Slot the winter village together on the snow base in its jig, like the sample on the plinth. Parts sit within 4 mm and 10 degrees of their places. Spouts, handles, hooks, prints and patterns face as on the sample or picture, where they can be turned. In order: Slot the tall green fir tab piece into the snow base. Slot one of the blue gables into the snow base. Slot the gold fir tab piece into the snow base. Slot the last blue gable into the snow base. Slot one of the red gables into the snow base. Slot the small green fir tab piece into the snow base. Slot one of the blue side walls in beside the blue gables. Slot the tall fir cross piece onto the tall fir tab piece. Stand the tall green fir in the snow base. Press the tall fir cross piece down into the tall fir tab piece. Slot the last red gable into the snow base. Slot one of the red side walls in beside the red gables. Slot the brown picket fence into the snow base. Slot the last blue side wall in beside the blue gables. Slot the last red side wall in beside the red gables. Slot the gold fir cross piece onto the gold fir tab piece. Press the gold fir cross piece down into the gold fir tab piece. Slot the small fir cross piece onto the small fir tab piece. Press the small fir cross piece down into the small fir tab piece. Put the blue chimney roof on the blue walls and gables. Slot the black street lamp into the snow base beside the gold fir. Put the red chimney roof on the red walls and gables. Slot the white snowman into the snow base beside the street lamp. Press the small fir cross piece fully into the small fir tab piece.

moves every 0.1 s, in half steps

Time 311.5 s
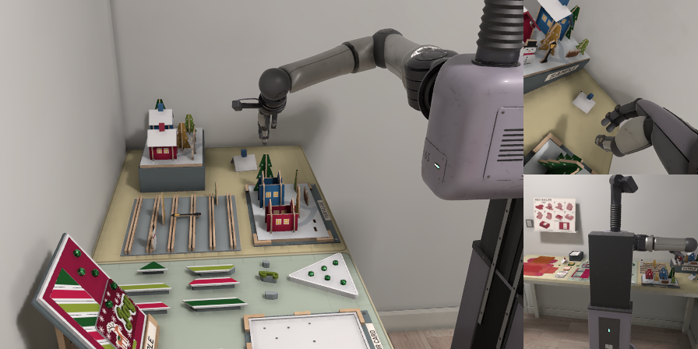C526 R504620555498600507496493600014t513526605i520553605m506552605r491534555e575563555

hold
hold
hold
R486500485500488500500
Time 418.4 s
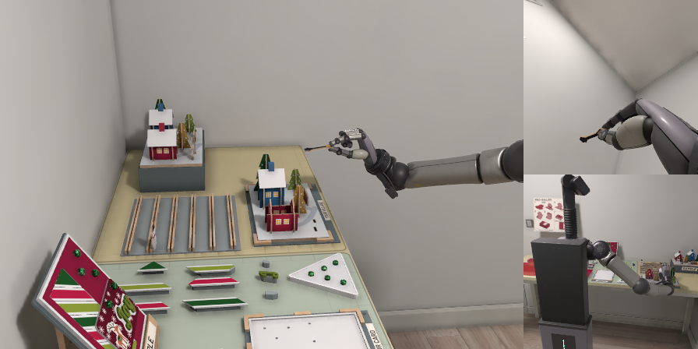C526 R544612518402500480500400500000t513534604i514546605m505537557r492535552e640607493

B506558500
B505550500
B504542500
B503532500
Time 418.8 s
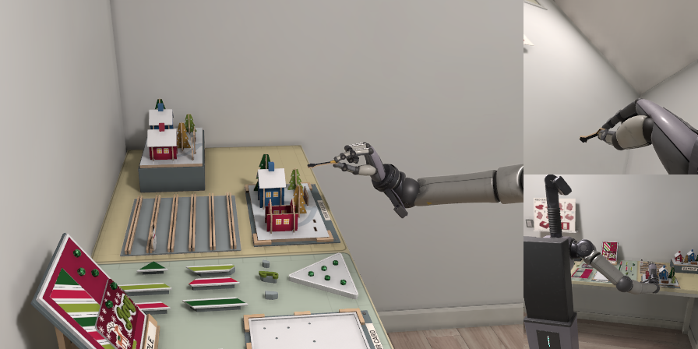C526 R544612497402500480500400500000t513534604i514546605m505537557r492535552e640607470

B502520500
B501508500
hold
hold
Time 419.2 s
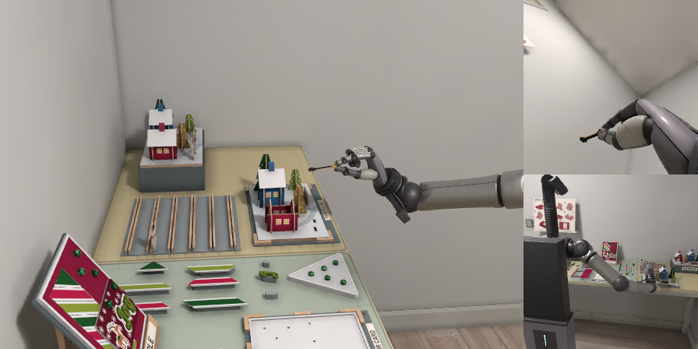C526 R544612495402500480500400500000t513534604i514546605m505537557r492535552e640607465

hold
hold
R496502499503502485500
R493508507507504470500
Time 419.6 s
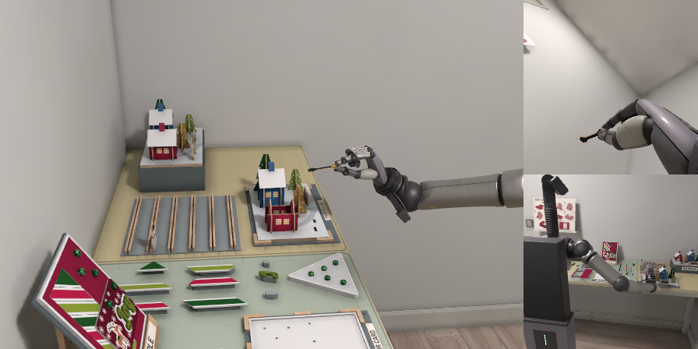C526 R543612495402503480497400499000t513534604i514546605m505537557r492535552e640607465

R490512510509506457500
R489512509509508453500
R487512508508508451500
R487512508508508451500
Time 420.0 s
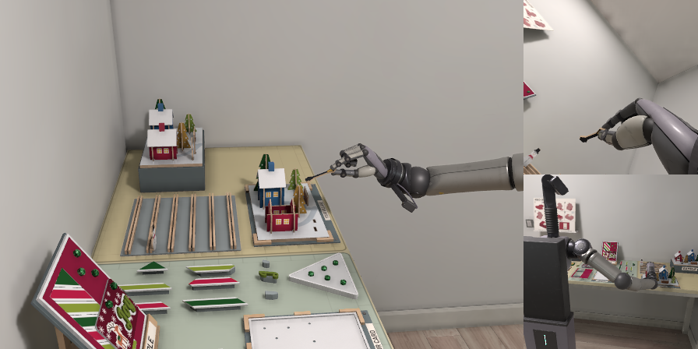C526 R542615497405528484472404495000t513534604i514546605m505537557r492535552e645600469

R486514510508508451500
R487514511509508450500
R487514511507508449500
R486512510506508450500
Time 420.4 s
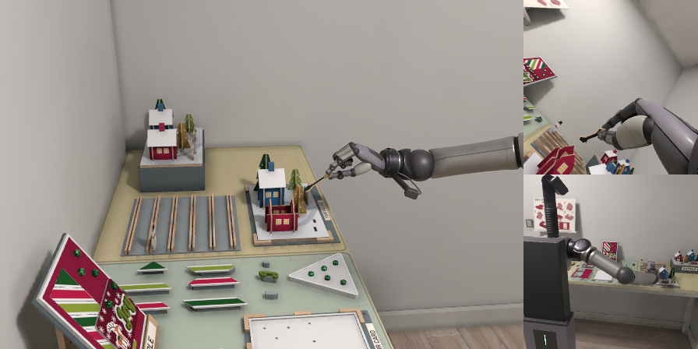C526 R540618499416553490448415493000t513534604i514546605m505537557r492535552e648590472

R484514508506508450500
R483514510506506450500
R483514510506506450500
R483514510505508449500
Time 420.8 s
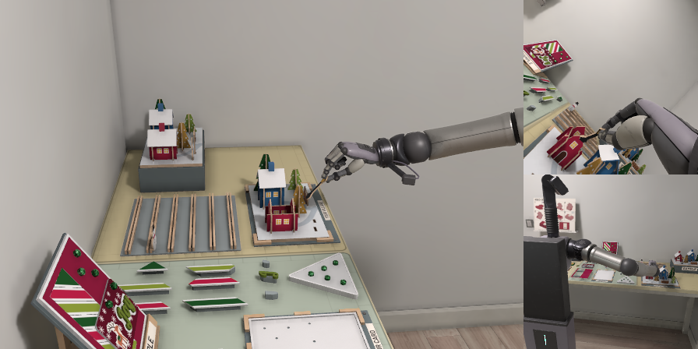C526 R539622501433574494427432493000t513534604i514546605m505537557r492535552e646579476

R483516510503508451500
R483516510503508451500
R481518509503508451500
R481518509503508451500
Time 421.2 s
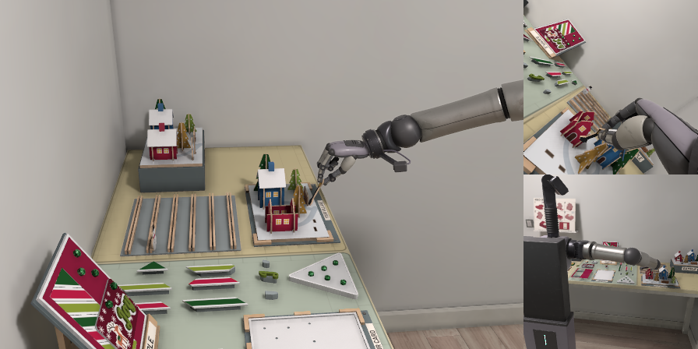C526 R537624503454589498411454495000t513534604i514546605m505537557r492535552e639567478

R481520509502508450500
R481522509502508450500
R481526506500508448500
R483530507501508451500
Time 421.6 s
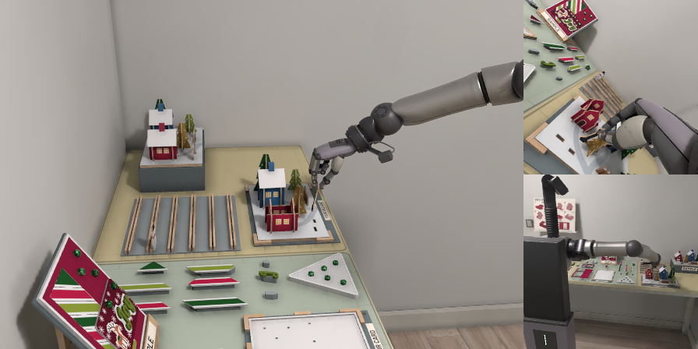C526 R534628505480598500402480498000t513534604i514546605m505537557r492535552e628560478

R489532509500508463500
R494532508500506476500
R499522504
hold
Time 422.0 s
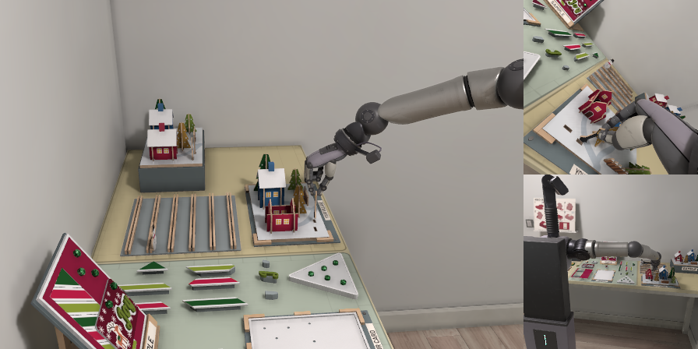C526 R534633506493600500400493501000t513534604i514546605m505537557r492535552e622563478

hold
hold
hold
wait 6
R502502501502494501500
